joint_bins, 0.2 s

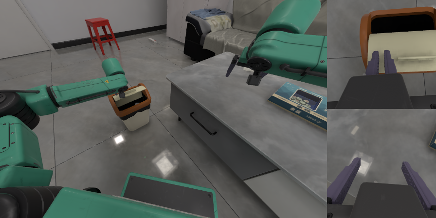R joints 140 47 -123 113 87 -77 80, 552 -217 587, 55 -20 -81, -34 -94 0, 80. L joints 97 61 -106 102 60 -80 92, 565 361 411, 35 37 -86, 72 -69 -1, 9. Torso joints 194. Camera 129 14 824, 65 12 -75, 17 -98 0

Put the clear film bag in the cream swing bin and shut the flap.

128 128 128 128 128 128 128 255 128 128 128 127 128 128 127 31 128
